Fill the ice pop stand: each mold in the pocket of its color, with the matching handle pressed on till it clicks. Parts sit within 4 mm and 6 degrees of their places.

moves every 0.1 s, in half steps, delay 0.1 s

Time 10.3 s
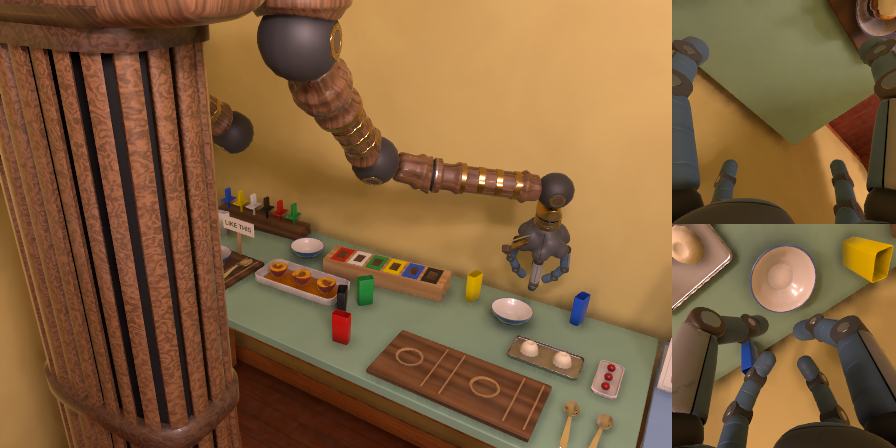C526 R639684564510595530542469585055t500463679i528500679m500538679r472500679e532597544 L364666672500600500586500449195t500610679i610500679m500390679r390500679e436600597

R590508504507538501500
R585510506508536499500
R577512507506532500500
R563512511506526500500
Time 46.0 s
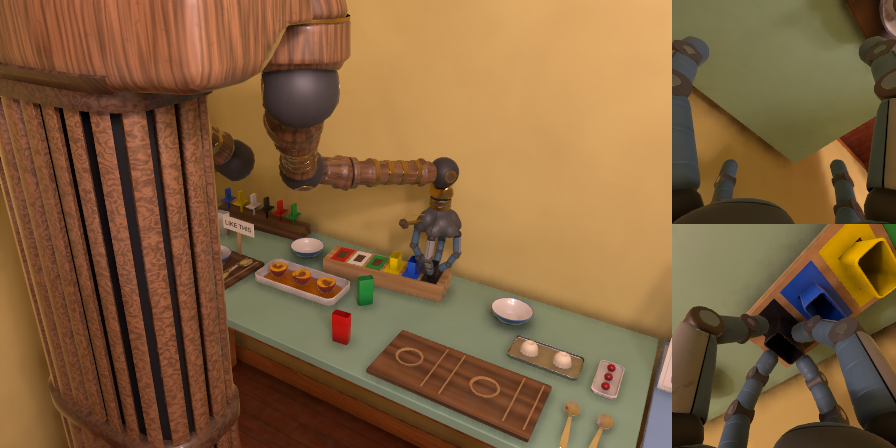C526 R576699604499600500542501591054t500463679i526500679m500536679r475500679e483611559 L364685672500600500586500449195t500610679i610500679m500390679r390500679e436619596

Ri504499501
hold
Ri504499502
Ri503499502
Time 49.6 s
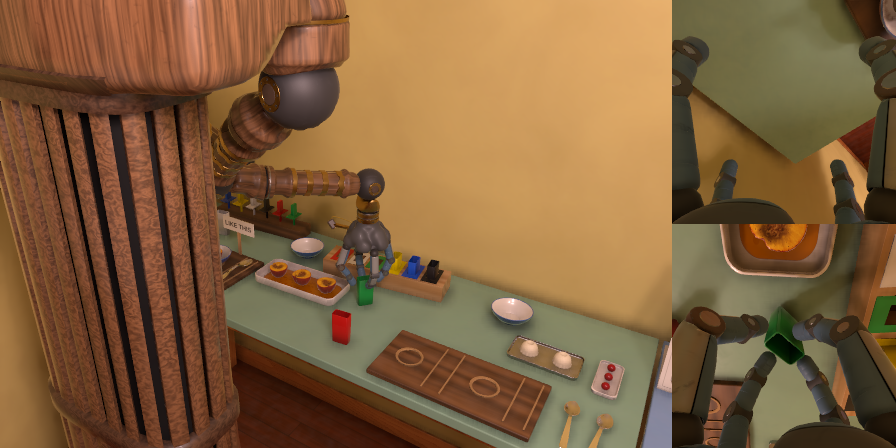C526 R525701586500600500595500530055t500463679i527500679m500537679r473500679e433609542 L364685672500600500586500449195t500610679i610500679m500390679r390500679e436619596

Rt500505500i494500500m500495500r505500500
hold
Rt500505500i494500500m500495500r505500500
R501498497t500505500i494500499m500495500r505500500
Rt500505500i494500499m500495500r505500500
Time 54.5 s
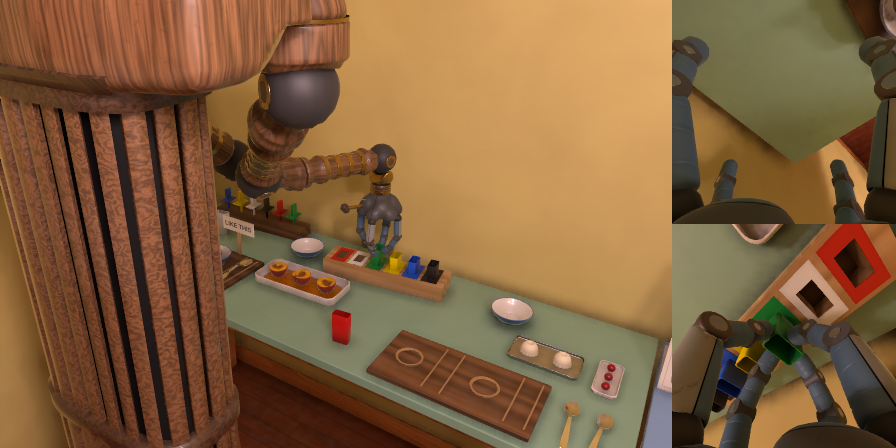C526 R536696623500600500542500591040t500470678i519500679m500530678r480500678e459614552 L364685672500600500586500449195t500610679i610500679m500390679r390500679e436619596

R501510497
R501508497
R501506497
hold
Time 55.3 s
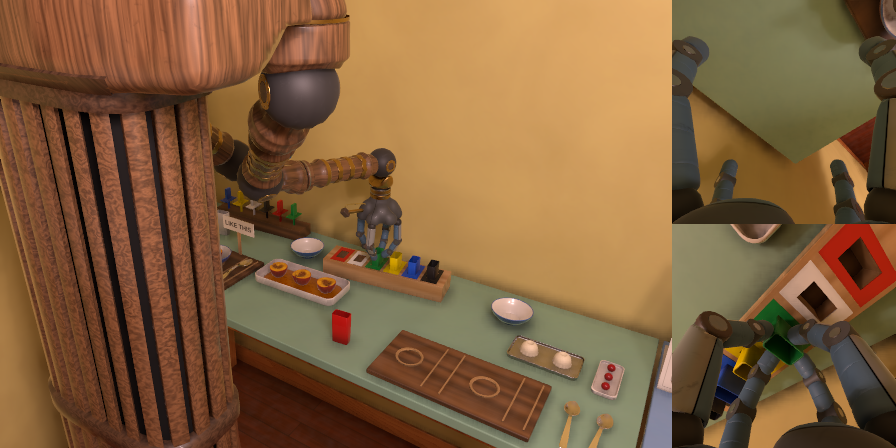C526 R536699622500600500542500591042t500469678i520499679m500530678r479500678e459614552 L364685672500600500586500449195t500610679i610500679m500390679r390500679e436619596

Rt500494500i503501500m500503500r497500500
Rt500497501i503501500m500503500r497500500
Rt500499501i503500500m500504500r497500500
Ri504500500m500504500r496500500
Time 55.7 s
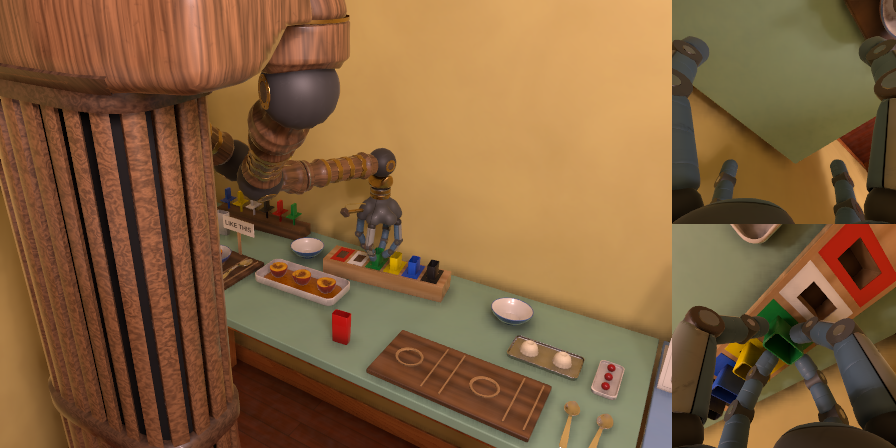C526 R536699623500600500542500591051t500463678i524500679m500534678r476500678e459614552 L364685672500600500586500449195t500610679i610500679m500390679r390500679e436619596

Rr495500501
Rr494500501
Rr494500502
Rr494500502
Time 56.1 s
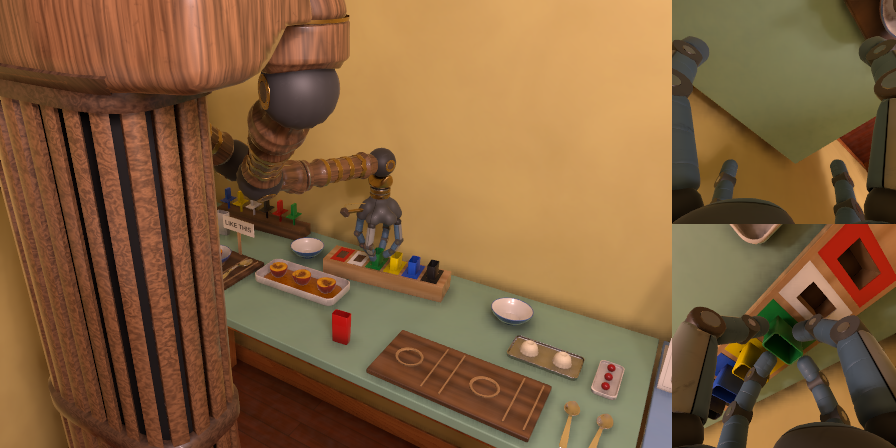C526 R536699623500600500542500591054t500464678i527500679m500537678r473500678e459614552 L364685672500600500586500449195t500610679i610500679m500390679r390500679e436619596

Rr496500502
R501496497r497500501
R503478497r498500501
R502456495r500500501e495480515
R500434496e490472517
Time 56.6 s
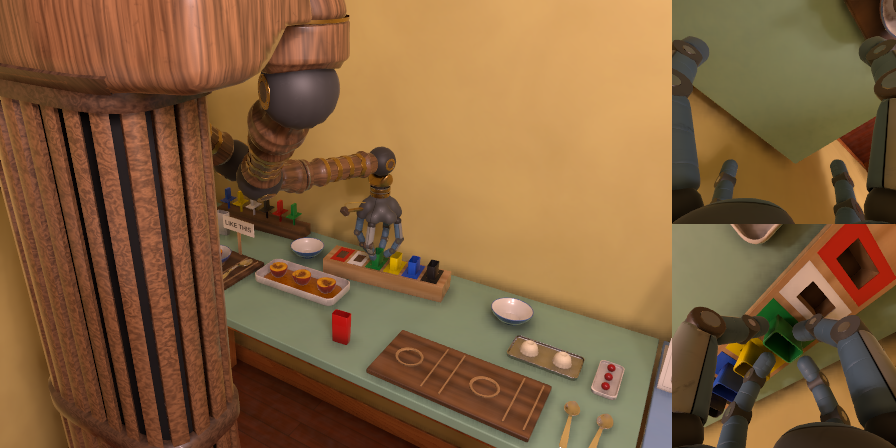C526 R536696622500600500542500591054t500464678i527500679m500537678r471500679e458612553 L364685672500600500586500449195t500610679i610500679m500390679r390500679e436619596

R502418495r502500500e491470519
R508404488t500499501m500500501
R514398481
R522398476
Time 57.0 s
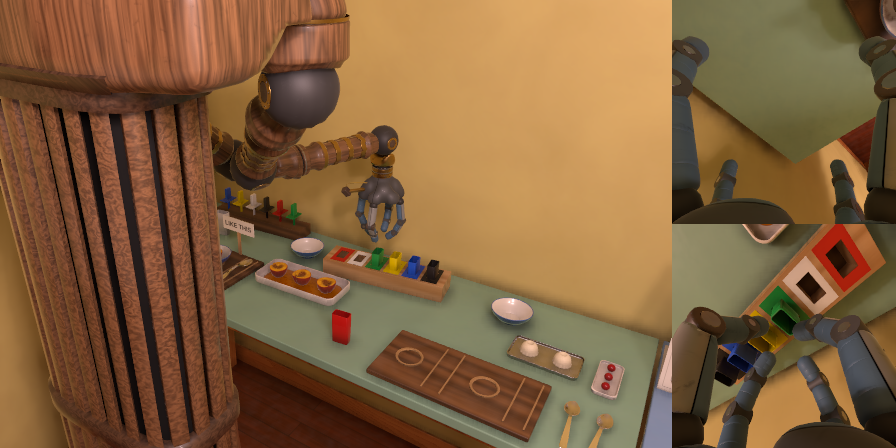C526 R537677621501600500542499591055t500463679i527500679m500538679r472500679e454607556 L364685672500600500586500449195t500610679i610500679m500390679r390500679e436619596

R529402466e506466526
R533406460e511466526
R537410454e511454532
R545416447e505424543
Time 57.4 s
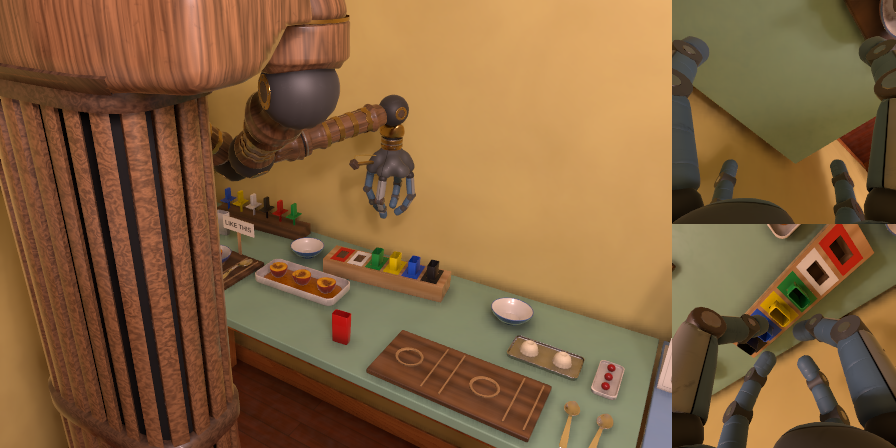C526 R544655614501600501542499591055t500463679i527500679m500538679r473500679e454599561 L364685672500600500586500449195t500610679i610500679m500390679r390500679e436619596

R552420442e506400552
R554428437e517412545
R557434433e529426538
R563440428e540436533
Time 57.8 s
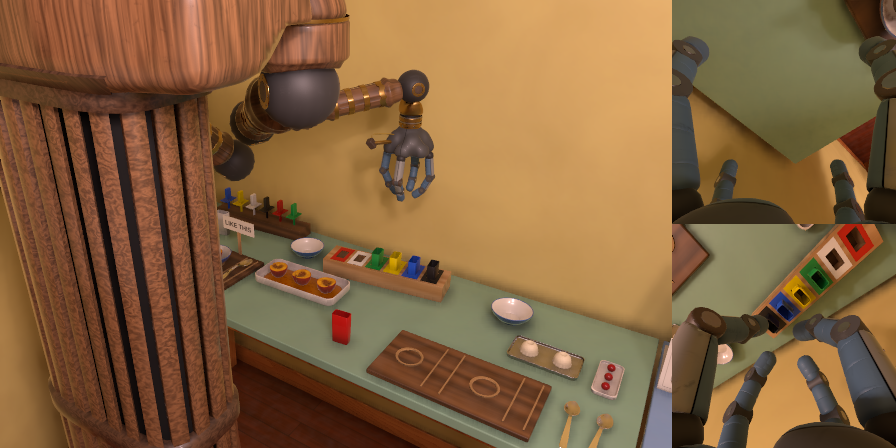C526 R554638601500600501542499591055t500463679i527500679m500537679r473500679e457580570 L364685672500600500586500449195t500610679i610500679m500390679r390500679e436619596

R564446426e547458526
R566454423e554456525
R567460420e558448526
R567464420e565462521
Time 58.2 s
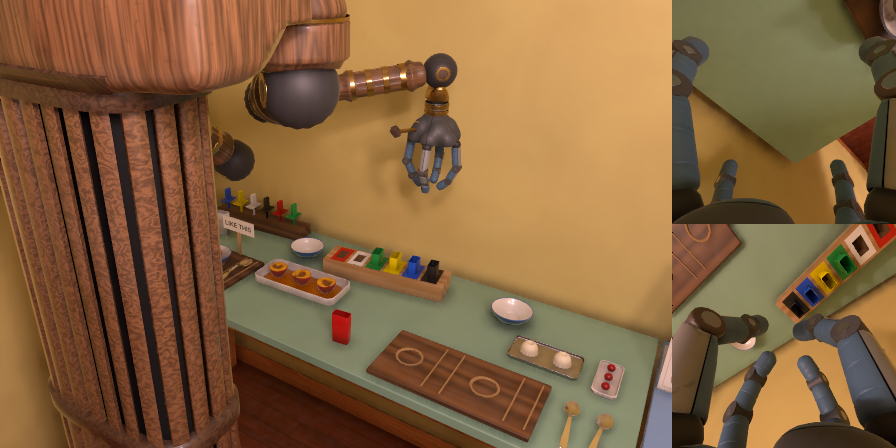C526 R568627585500600501542499591055t500463679i527500679m500537679r473500679e467568576 L364685672500600500586500449195t500610679i610500679m500390679r390500679e436619596

R568468420e573480515
R570472419e578490511
R570478419e583496507
R571484416e583474507
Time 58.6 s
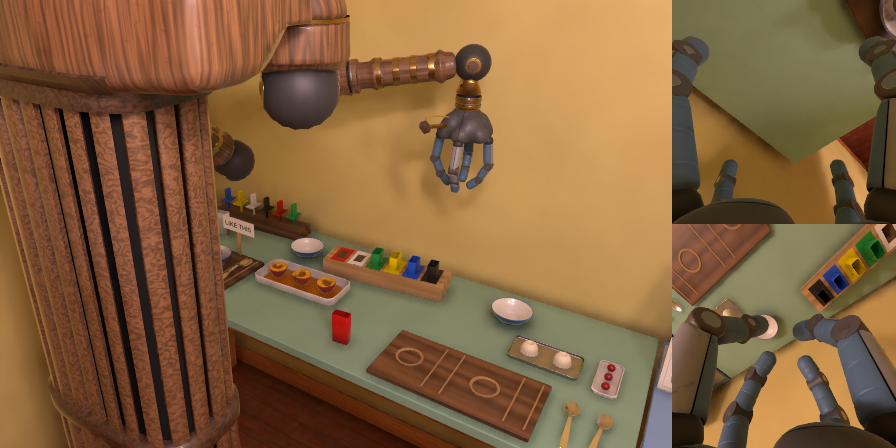C526 R584620568500600500542500591055t500463679i527500679m500537679r473500679e484565579 L364685672500600500586500449195t500610679i610500679m500390679r390500679e436619597

R571486416e583452507
R570490417e584472500
R568496418e588498492
R566502423e588502487
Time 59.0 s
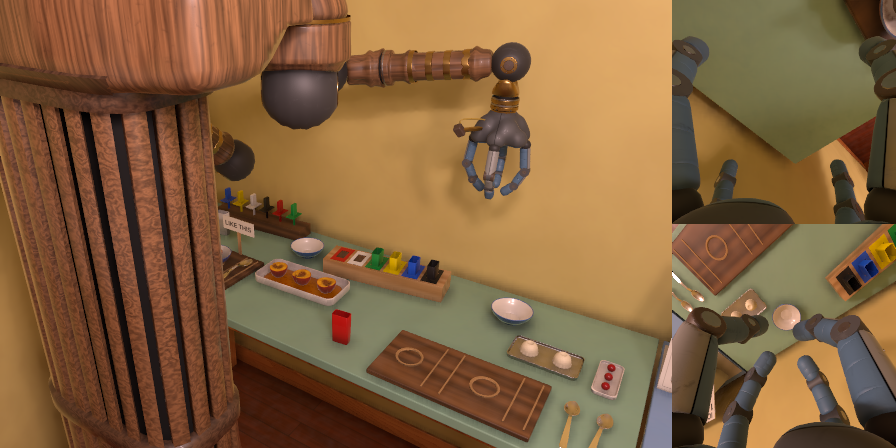C526 R599618550500600500542500591055t500463679i527500679m500537679r473500679e503558579 L364685672500600500586500449195t500610679i610500679m500390679r390500679e436619597

R562508429e576508486
R549512441e565510484
R537516452
R524518469
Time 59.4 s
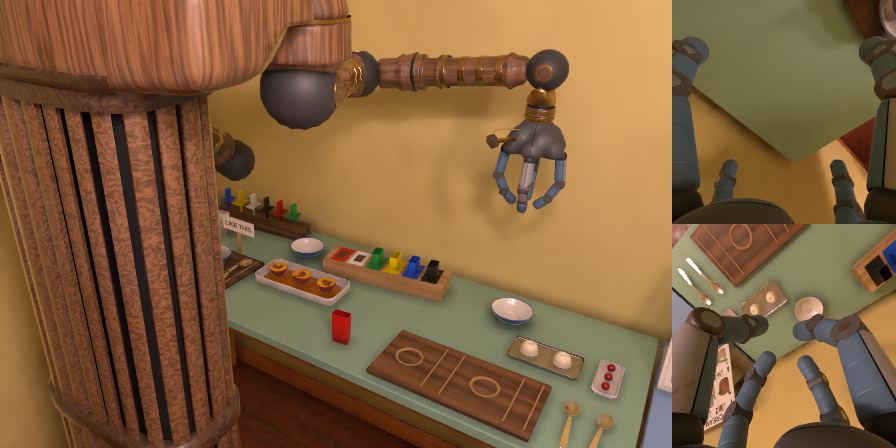C526 R612620535500600500542500591055t500463679i527500679m500537679r473500679e518560576 L364684672500600500586500449195t500610679i610500679m500390679r390500679e436619597

R512516482
R503508492
R500502496
hold
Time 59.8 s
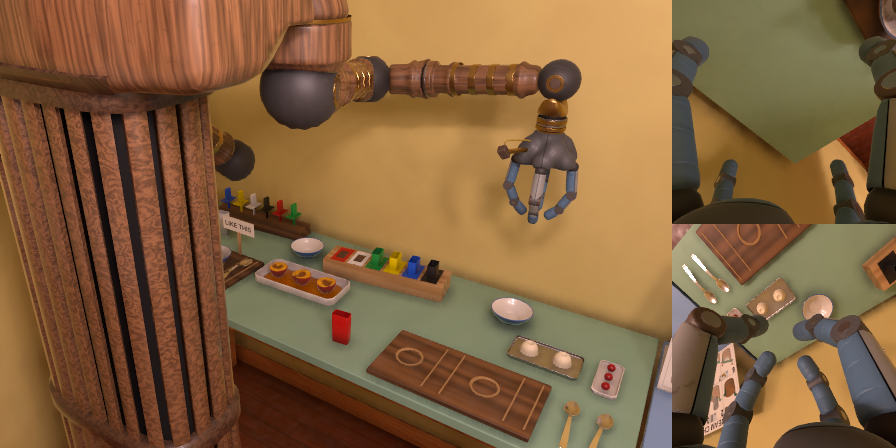C526 R615623532500600500542500591055t500463679i527500679m500537679r473500679e520561575 L364684672500600500586500449195t500610679i610500679m500390679r390500679e436619596

hold
R499494498 L499494498
R499482498e502482499 L499482498e499482503
R499466498e502464499 L499466498e501464502
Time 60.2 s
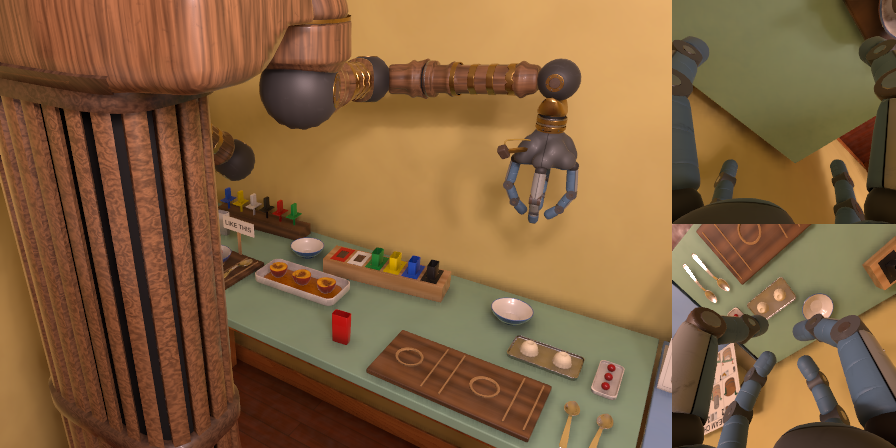C526 R615622532500600500542500591055t500463679i527500679m500537679r473500679e520560575 L364683672500600500586500449195t500610679i610500679m500390679r390500679e436618597

R498454496e502456499 L499452498e501454502
R498448496e502456499 L498446496e502454504
R499452498e502458499 L498452496e500456504
R499458498e502462499 L499458498e499460503
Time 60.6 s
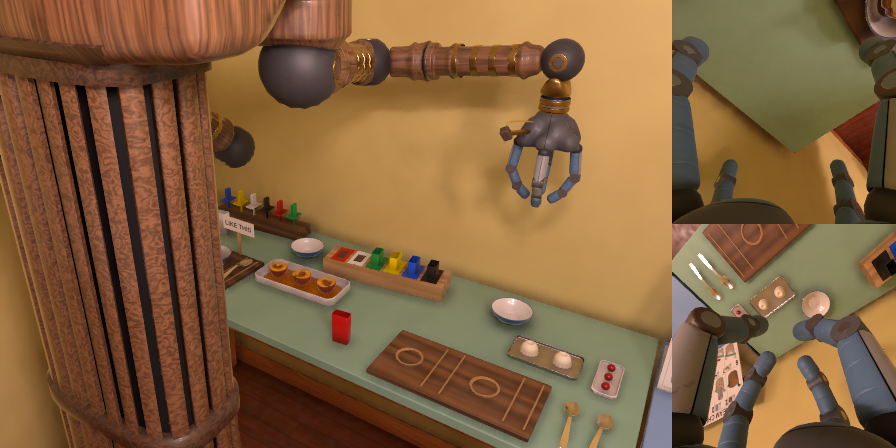C526 R615611532500600500542500591055t500463679i527500679m500537679r473500679e520549575 L364672671500600500586500449195t500610679i610500679m500390679r390500679e436608597

R499462498e502464499 L499462498e498462501
R499470498e502468499 L499468498e497462499
R498484496e501480497 L501484497e497474499
hold
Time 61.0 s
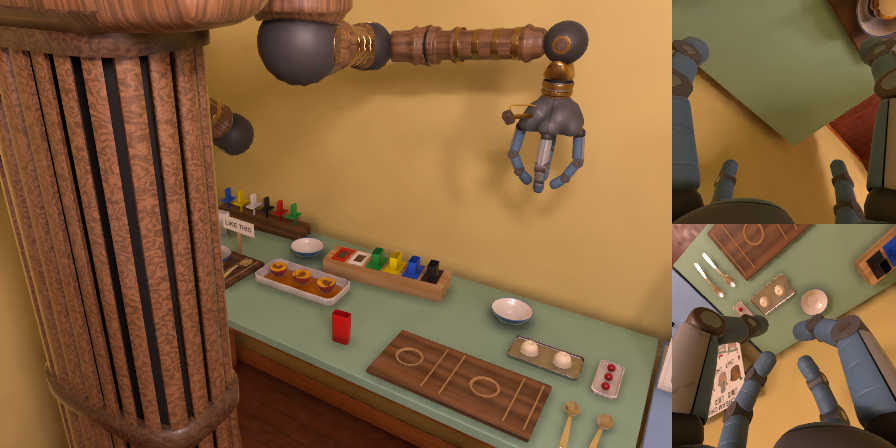C526 R615605532500600500542500591055t500463679i527500679m500537679r473500679e520542575 L364666672500600500586500449195t500610679i610500679m500390679r390500679e436600597

hold
hold
L499496498
hold
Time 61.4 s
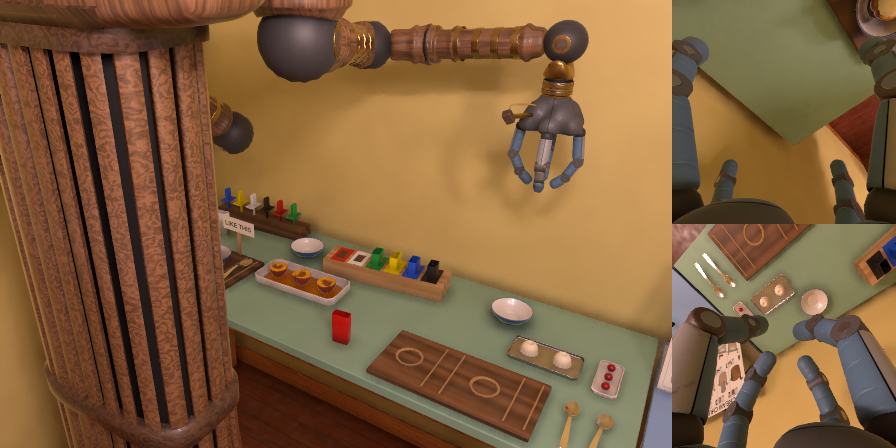C526 R615605532500600500542500591055t500463679i527500679m500537679r473500679e520542575 L364666672500600500586500449195t500610679i610500679m500390679r390500679e436600596

B500500493
B500500479
B500500463
B500500449
